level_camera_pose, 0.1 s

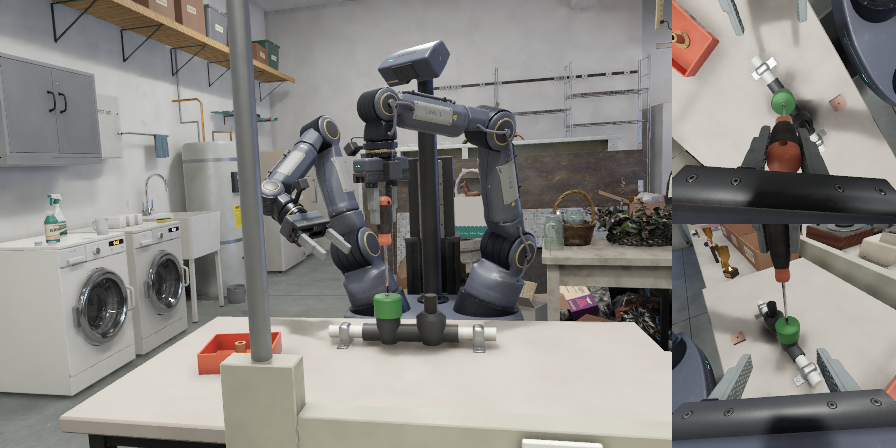R -16 184 1200, 66 53 -53, -63 0 -78, 77. L 91 107 1106, 0 100 0, 82 0 58, 32. Base. Camera 373, -1 10 99, 100 5 0
R496546550566553447437500422077 L523527526500600500582500558032 B500500500

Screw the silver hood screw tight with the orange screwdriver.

L522527526500600500542500591024
